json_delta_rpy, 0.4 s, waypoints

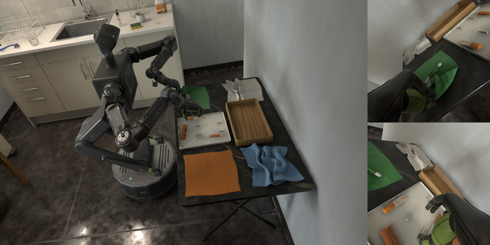R 461 -263 110, 0 -1 -100, 94 34 0, 56, tips 15 11 125, 24 82 125, 6 82 125, -10 40 66, -21 39 59. L 354 26 52, 7 0 -100, -100 -1 -7, 0, tips 14 -40 125, 21 -50 126, 4 -50 125, -12 -47 122, -27 -49 109. Base. Camera 547 -1335 1029, -10 74 -66, 99 0 -15

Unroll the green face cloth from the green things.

{"right": {"position": {"x": 0.2, "y": 0.0, "z": -0.1}, "thumb": {"thumb_x": 0.1, "thumb_y": 0.1, "thumb_z": 0.4}, "index": {"index_x": 0.1, "index_y": 0.2, "index_z": 0.0}, "middle": {"middle_x": -0.1, "middle_y": 0.5, "middle_z": 0.0}, "ring": {"ring_x": 0.0, "ring_y": 0.0, "ring_z": 0.1}, "little": {"little_x": 0.1, "little_y": 0.1, "little_z": 0.0}}, "left": {"position": {"x": -12.0, "y": -0.2, "z": -20.2}, "rotation": {"roll": 0.1, "pitch": -6.3, "yaw": 0.0}, "thumb": {"thumb_x": 1.8, "thumb_y": -13.2, "thumb_z": -4.5}, "index": {"index_x": -0.7, "index_y": 8.4, "index_z": -2.5}, "middle": {"middle_x": 0.3, "middle_y": 2.2, "middle_z": -1.1}, "ring": {"ring_x": 0.0, "ring_y": 0.1, "ring_z": 0.0}, "little": {"little_x": 0.1, "little_y": 0.0, "little_z": 0.0}}, "base": {"forward": 0.0, "left": 0.1, "turn_left": 0.0}}
